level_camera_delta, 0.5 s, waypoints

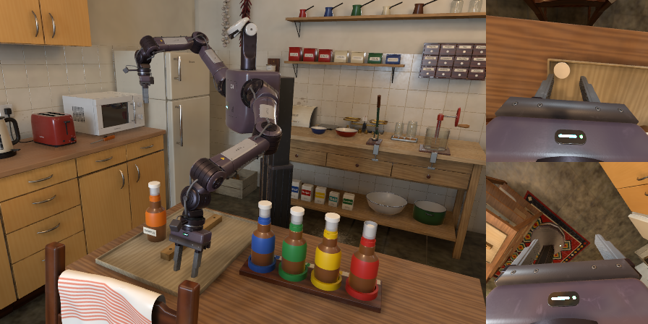R -495 222 1776, 0 100 0, -33 0 94, 110. L -147 578 834, -12 97 -22, -88 0 47, 51. Base. Camera 646, 1 29 96, 100 -3 0

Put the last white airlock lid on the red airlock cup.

R501500500500500500500 L499538481500509501500 B500500500
